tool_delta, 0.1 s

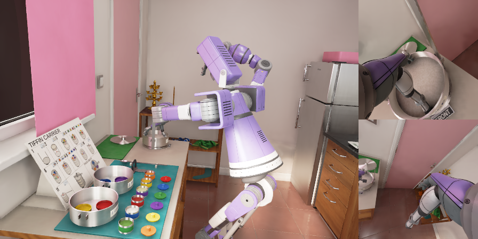R 220 143 1911, 0 100 0, -76 0 65, 96, tips 15 -12 123, 21 106 124, 4 106 125, -13 107 122. L -117 569 1730, 5 100 -1, 96 -5 -26, 96, tips 14 19 117, 21 -129 107, 4 -130 109, -12 -131 104. Base. Camera 623, 1 24 97, 100 -6 0

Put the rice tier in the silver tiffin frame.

R500499500 L500500502501501499500t512538462i500500500m498478480r493481482 B500500500
